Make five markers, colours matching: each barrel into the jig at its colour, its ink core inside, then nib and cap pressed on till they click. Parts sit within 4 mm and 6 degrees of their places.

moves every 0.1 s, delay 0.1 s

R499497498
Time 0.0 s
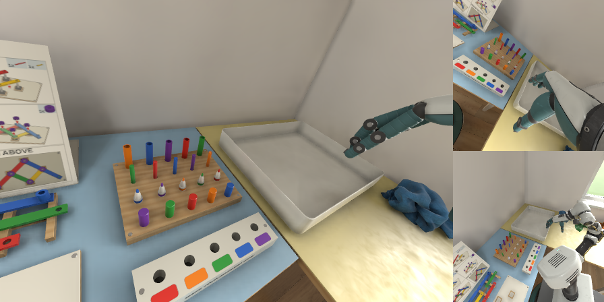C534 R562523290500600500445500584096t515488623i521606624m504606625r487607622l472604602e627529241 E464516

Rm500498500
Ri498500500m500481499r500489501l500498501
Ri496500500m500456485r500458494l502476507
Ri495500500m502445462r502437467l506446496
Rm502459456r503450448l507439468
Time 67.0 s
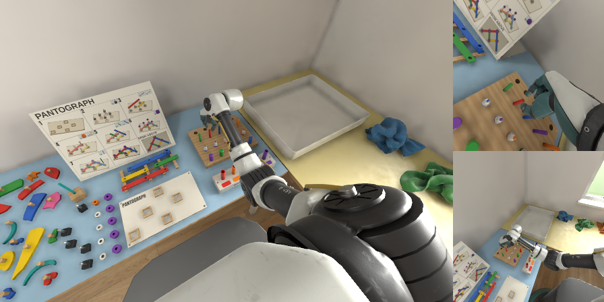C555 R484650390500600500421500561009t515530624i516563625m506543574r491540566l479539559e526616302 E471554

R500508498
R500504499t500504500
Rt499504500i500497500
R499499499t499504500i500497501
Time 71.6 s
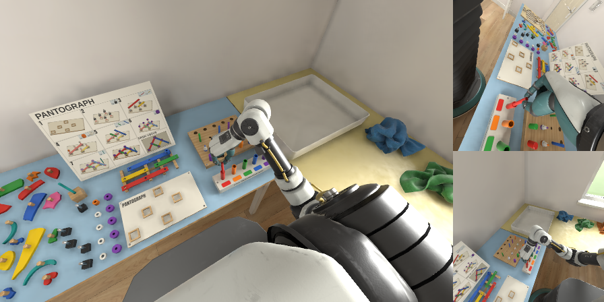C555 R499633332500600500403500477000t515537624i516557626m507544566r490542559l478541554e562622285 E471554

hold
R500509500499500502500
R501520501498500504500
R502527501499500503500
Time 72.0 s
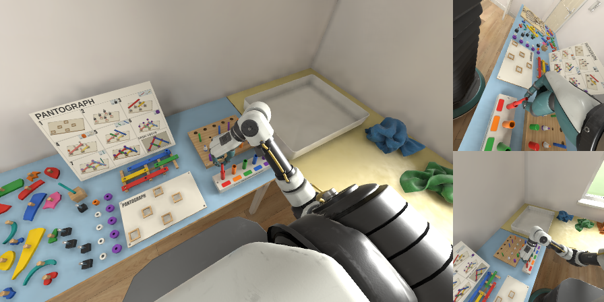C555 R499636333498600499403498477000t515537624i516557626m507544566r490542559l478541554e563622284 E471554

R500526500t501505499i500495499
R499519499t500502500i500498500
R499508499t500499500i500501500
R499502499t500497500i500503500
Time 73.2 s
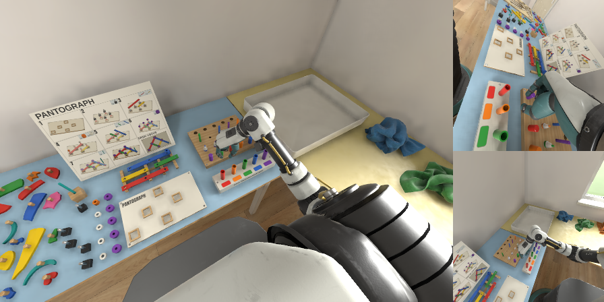C555 R503642349497600499400497496009t515530624i515564626m507544569r490540563l478540557e567619287 E471554

R511500550501517499500m500500502
R511500550501517499500m499500502r500500502
R512501551501518499500m499500502r500501501l501499501
R512502551501518499500m500500502
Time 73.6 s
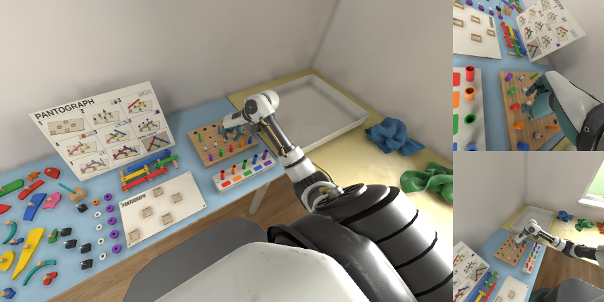C555 R508643371498600499402498522009t515529624i515564626m506543571r490540566l478540558e564615297 E471554

R511503550501517499500m500500502
R510503549501517499500m500500502
R510504548501517499500
R510504543501515499500
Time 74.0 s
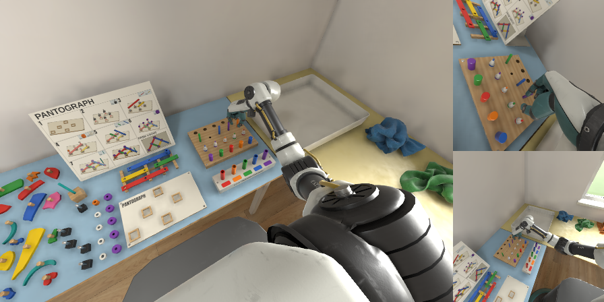C555 R514645393498600499412499547009t515529624i515564626m506543573r490540566l479540559e556611307 E471554

R508504536501513499500
R505504525501509499500
R502504513501505499500
R501503505
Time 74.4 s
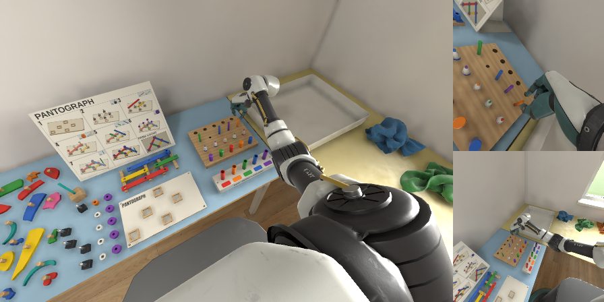C555 R517647407499600499420500561009t515529624i515564626m506543574r490540566l479540559e548605316 E471554

R500502500
hold
hold
hold
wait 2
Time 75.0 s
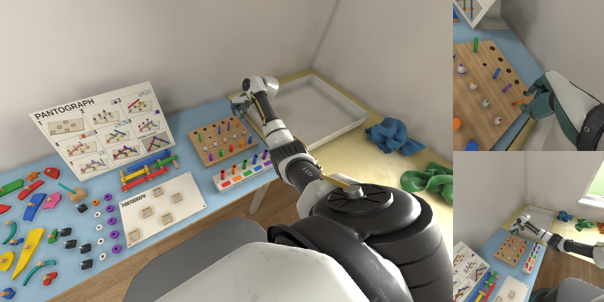C555 R517649408500600500421500561009t515529624i515564626m506543574r490540566l479540559e547604316 E471554

hold
R500497497
hold
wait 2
R500502499
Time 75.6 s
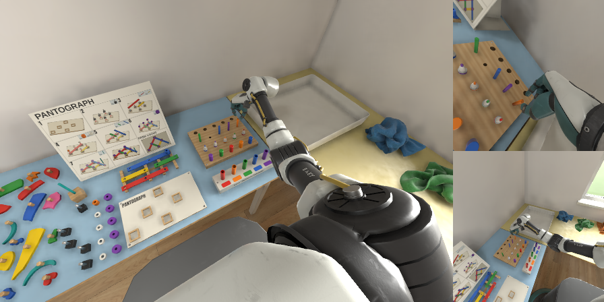C555 R517649408500600500421500561009t515529624i515564626m506543574r490540566l479540559e547604316 E471554

R499505499
R499508498
R500508498t501504500i501493500
R500507498
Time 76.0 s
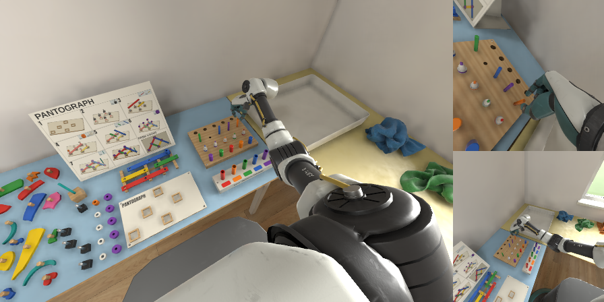C555 R517651408500600500421500561009t515529624i515564626m506543574r490540566l479540559e547604316 E471554

R499504498t500504500i501493499
R499501499t500504500i501493499
hold
Rt500501499i500499499
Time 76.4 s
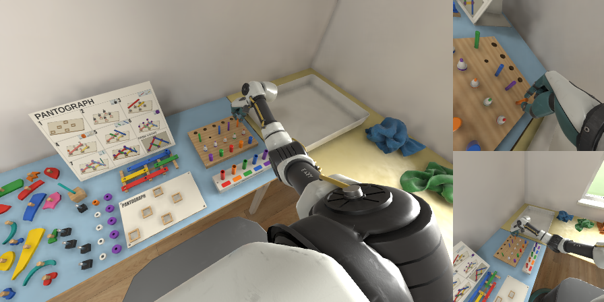C555 R517654408500600500421500561001t515534624i516556626m506543574r490540566l479540559e546605316 E471554

Rt501505498i501496498m500500498r500500498l500500499
Rm500500497r500500497l500500497
R500497498i501495499m500500497
R500490498500499500500m500500497r500500497l501501498
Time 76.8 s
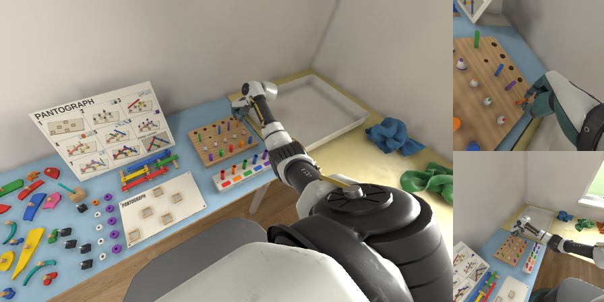C555 R517654408500600500421500561000t515534624i517556625m506543572r490540564l478540558e546605316 E471554

R500482498500498500500m500500497r500500497l501501498
R499472494500494500500m500500497l500501498
R499466488500490500500
R497466475500486500500m500501498r500501498l500500499
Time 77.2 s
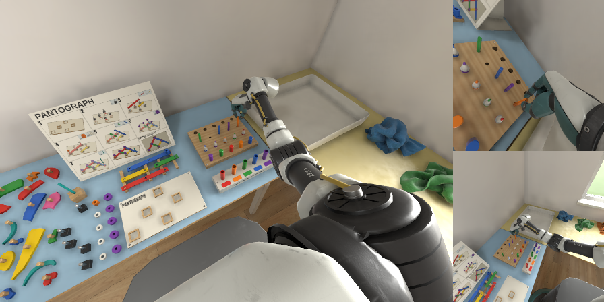C555 R517648407500600500418500558000t515534624i517555625m506544569r490540561l479541555e548604316 E471554

R496469461500483500500
R495475452500483500500
R494479448500482500500
R494485447499482500500
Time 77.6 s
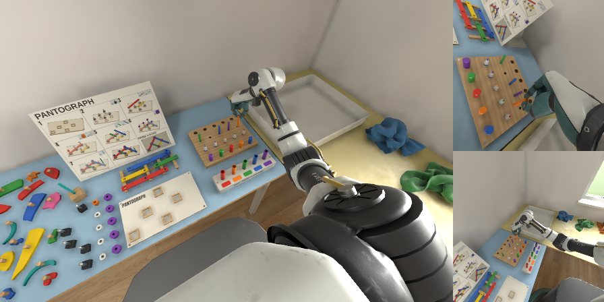C555 R516635393500600501407500538001t515534624i517555625m506545567r490541559l478541554e558607311 E471554

R494487445499482500500
R493489446499483500500
R493491445499482500500
R493493445499482501500
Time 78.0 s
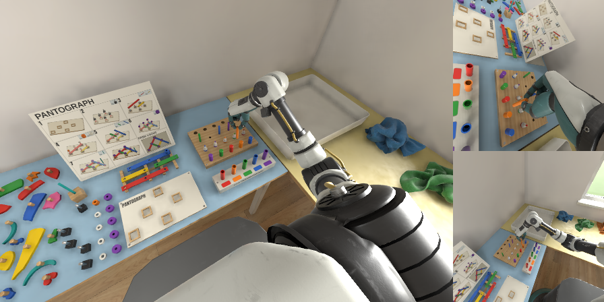C555 R513629370501600501401500512001t515534624i517555625m506545567r490541559l478541554e571608303 E471554

R493494446498482501500
R494496451499484500500
R495499458499487500500
R496501470499491500500
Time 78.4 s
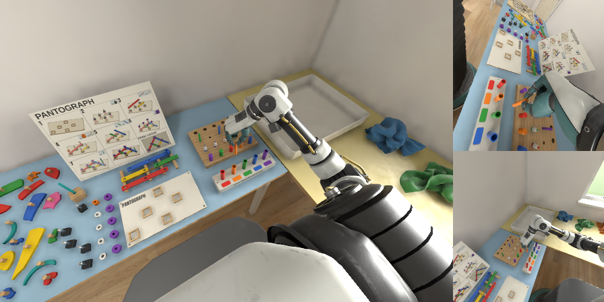C555 R511627350500600501401500489001t515534624i517555625m506545567r490541559l478541554e582606297 E471554

R497502483499495500500
R498503493
R498502498
hold
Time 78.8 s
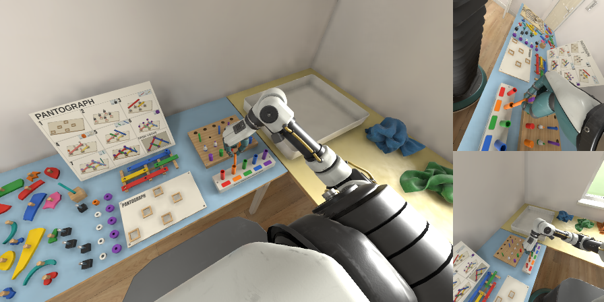C555 R510629339500600500403500477001t515534624i517555625m506545567r490541559l478541554e584606294 E471554

hold
R499499499
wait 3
R499499500500499500500
R498499501
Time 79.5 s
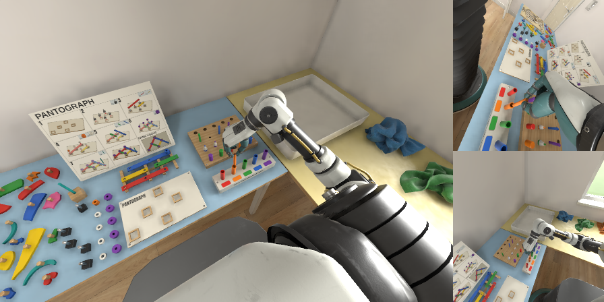C555 R510629339500600500403500477001t515534624i517555625m506545567r490541559l478541554e584607293 E471554

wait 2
R499499499
hold
R499500499
R499502498
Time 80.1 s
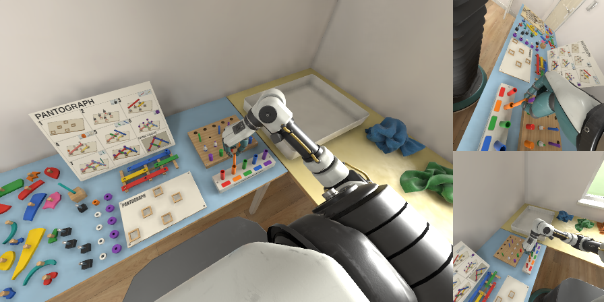C555 R509629339500600500403500476001t515534624i517555625m506545567r490541559l478541554e583607293 E471554

R498504497
R498504497
R499504499
R499505500
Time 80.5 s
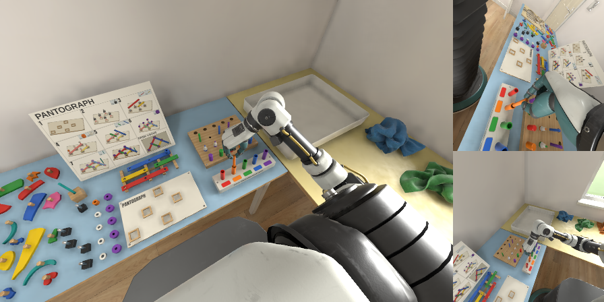C555 R509631338500600500403500476001t515534624i517555625m506545567r490541559l478541554e582608292 E471554

R499505499
R499504499
hold
hold
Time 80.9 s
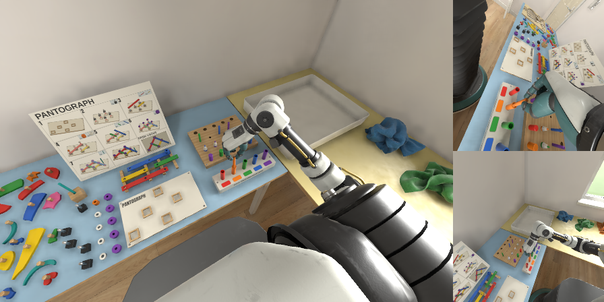C555 R509634338500600500403500476001t515534624i517555625m506545567r490541559l478541554e581610291 E471554

hold
R501508500500500503500
R502519500499500505500t502505499
R502526500
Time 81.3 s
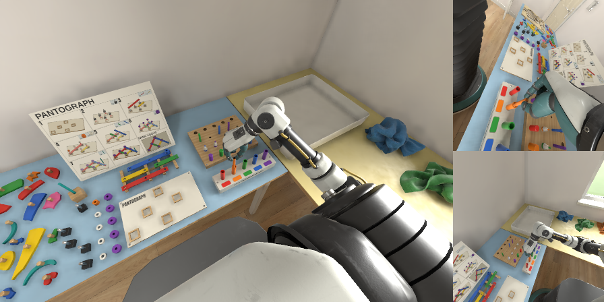C555 R510637339497600500403497476001t515534624i517555625m506545567r490541559l478541554e583610290 E471554

R500525500t501503500i500496499
R498518499t500501500i500499500
R499509499t499499500i500501500
Rt499497500i500503500
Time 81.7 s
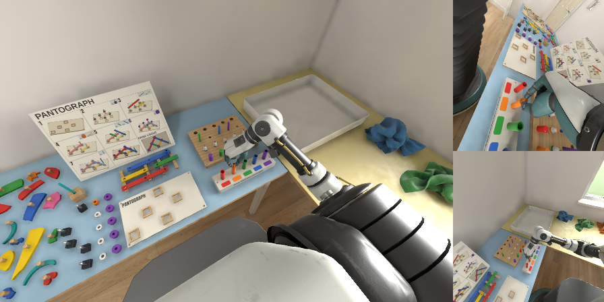C555 R510646339496600499403495476002t516534624i516556626m506545567r490541559l478541554e580613285 E471554

R499498500t500501499i500499499
R497494501500502500500t500499500i500501500
R494489504500505500500t500498500i499507500m500499503r500500502l500500502
R487488514500510500500m500498504r500498503l500500503
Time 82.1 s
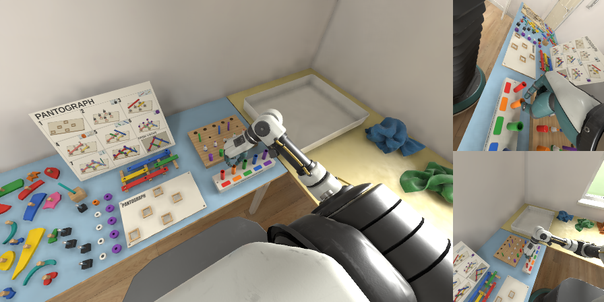C555 R509645339496600499402495479003t515533624i516557625m506545567r490541559l478541554e580614285 E471554

R478489524500515499500m500499504r500498503
R472493530500517499500m500499503r500499503
R470496532500518499500m500500502l500500502
R470498534500519499500m500500502r500500502
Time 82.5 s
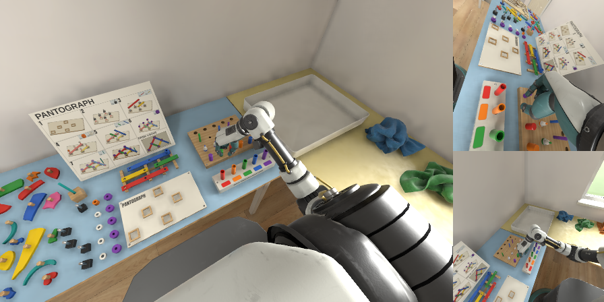C555 R500642350496600499400496501008t515530624i516563625m506543572r490539563l478541557e566619288 E471554

R470499533500519498500m500501502r500500502
R471500533501519498500r500501502l501498502
R471501533501519499500
R471503533501519499500l501499501
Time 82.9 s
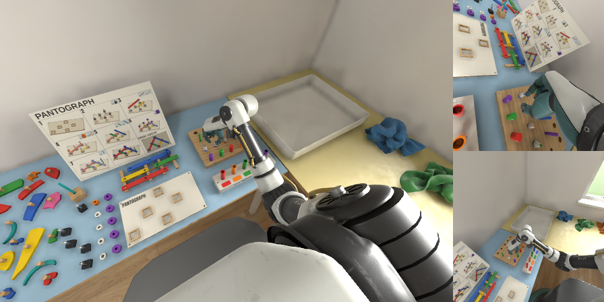C555 R488642365498600499404498529009t515530624i516564625m506544574r490540566l479539559e542623292 E471554

R471504532501518498500
R472506531501518498500
R475507528501517499500
R483508519501512499500
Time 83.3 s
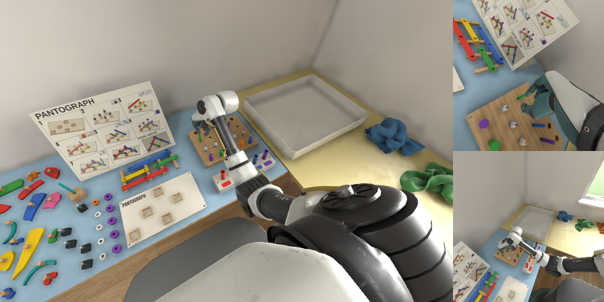C555 R476645379499600499415500553009t515530624i516564625m506544574r490540566l479539560e523619296 E471554

R490508511501507500500
R496506505501504500500
R499503501
R500501499
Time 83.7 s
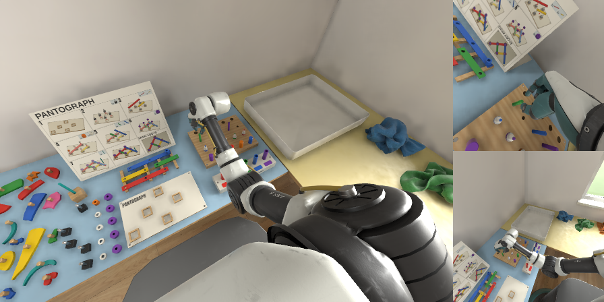C555 R472648384500600500421500561009t515530624i516564625m506544574r490540566l479539560e517616298 E471554

hold
hold
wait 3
R501498498
hold
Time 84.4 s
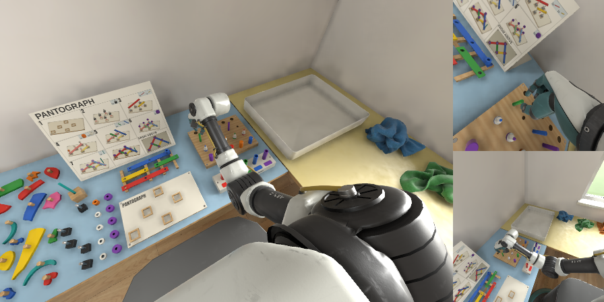C555 R472649384500600500421500561009t515530624i516564625m506544574r490540566l479539560e517617297 E471554

hold
hold
R500501499
R500504499
R500507498
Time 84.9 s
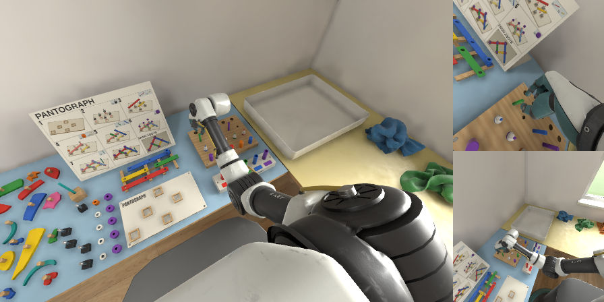C555 R472649384500600500421500562009t515530624i516564625m506544574r490540566l479539560e518617297 E471554

R500509498t500504500i500495500
R499507499
R499504499t500504500i500495500
Rt500504500i501494500
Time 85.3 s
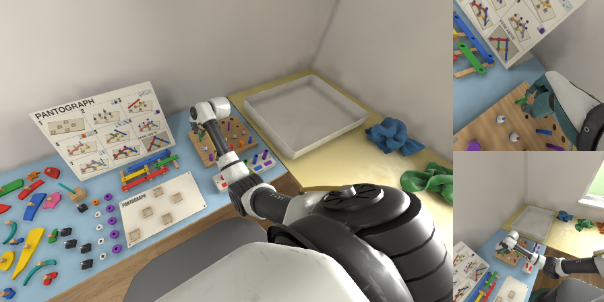C555 R472653383500600500421500562004t515533624i516560626m506544574r490540566l479539560e518617296 E471554

R500500499t500504500i501495500
Rt499500500
Rt500504499i500495498m500500499r500500499l500500499
Rt501505498i501494498m500500497r500500497l500500497
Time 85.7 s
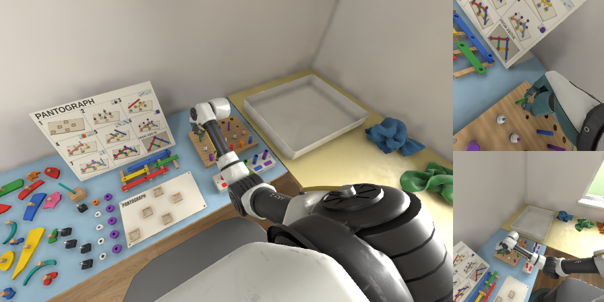C555 R472654384500600500421500561000t515535625i516557626m506544574r490540566l479539560e518617296 E471554

R500497499t501508498i501494498
R500491499500499500500m500500497r500500497l500500497
R500482498500497500500m500500497r500500497l500500498
R502468496500492500500i501493498m500500497l501501498
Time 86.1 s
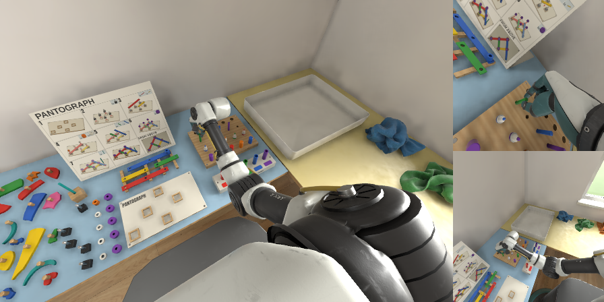C555 R472654383500600500421500561000t515535624i516556626m506544571r490540563l479539557e518617297 E471554

R506458493500486500500
R515458487500483500500m500500498r500501498l500501498
R524462480500482500500
R531469475500481500500
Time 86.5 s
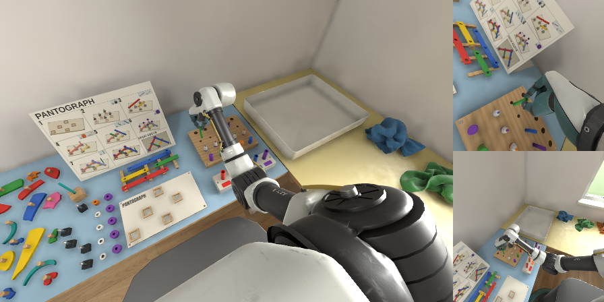C555 R476638381500600500411500546000t515536624i516556626m506544568r490540560l479540555e522616301 E471554

R535476472499481500500
R537482470499481500500
R538487469499481500500
R538491468499482500500
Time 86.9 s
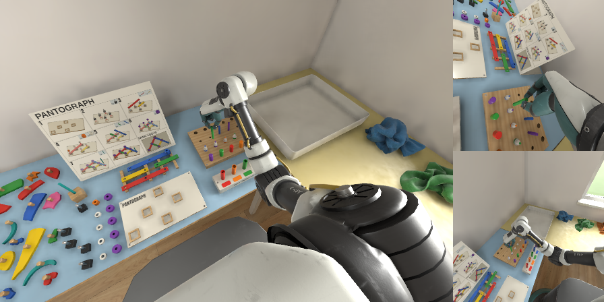C555 R490627370500600501402500520000t515536624i516556626m506544567r490541559l479540554e540616303 E471554

R539493468499482500500
R539496467499481500500
R538499468499482500500
R536502470499483500500
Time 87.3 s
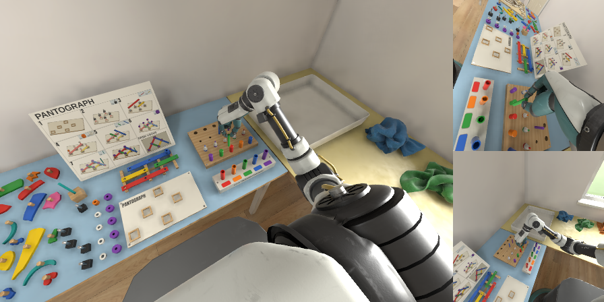C555 R507625356500600501400500492000t515536624i516556626m506544567r490541559l479540554e570610301 E471554

R531505474499485500500
R520507482499490501500
R510507490499494501500
R504505496
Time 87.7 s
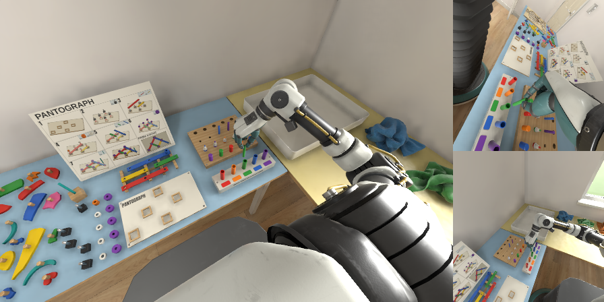C555 R520627346500600501404500471000t515536624i516556626m506544567r490541559l479540554e594593298 E471554

R501503498
R499501500
hold
hold
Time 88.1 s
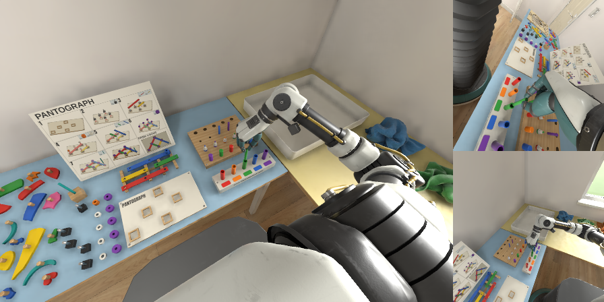C555 R521629345499600500405500469000t515536624i516556626m506544567r490541559l479540554e596591297 E471554

hold
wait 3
R498499500
hold
hold
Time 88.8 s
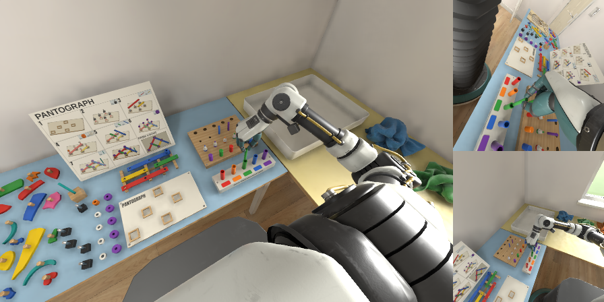C555 R521629345499600500405500469000t515536624i516556626m506544567r490541559l479540554e595592297 E471554

hold
R500500499
R501502498t502506498m500500499r499501499
R501503498
R500504499
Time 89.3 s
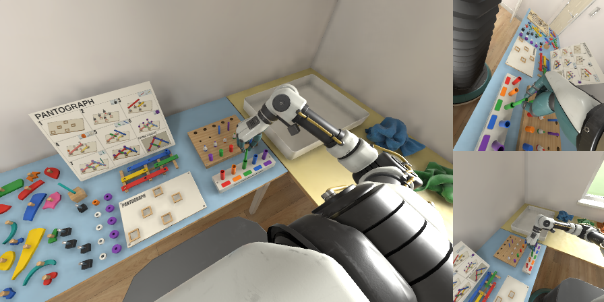C555 R521630345500600500405500469000t516536624i516556626m507544567r490541559l478540553e595592297 E471554

R499505499
R499505499
R499504499
R499502500
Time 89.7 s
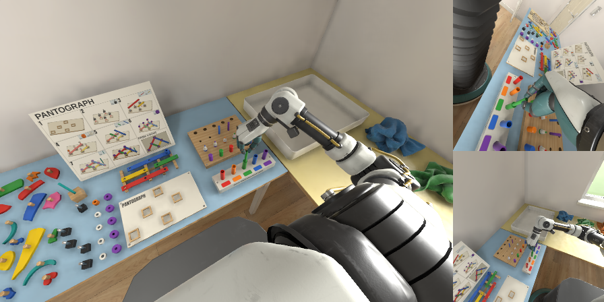C555 R521633345499600500405500469000t516535624i516556626m507544566r490542559l478540553e595594296 E471554

hold
hold
hold
R500509500499500501500
R500520501499500502500
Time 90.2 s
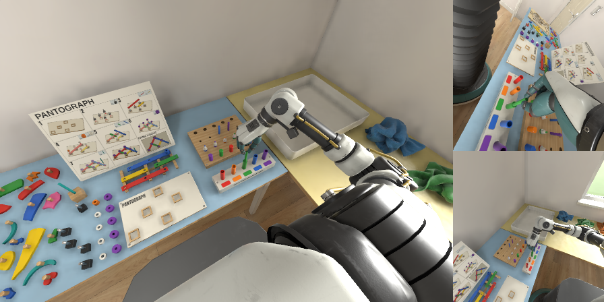C555 R521633345500600500405500469000t516535624i516556626m507544566r490542559l478540553e594595295 E471554

R500526501499500502500
R500526500t501505499i501495499
R499519499t500502500i500498500
R499509499t500499500i500501500
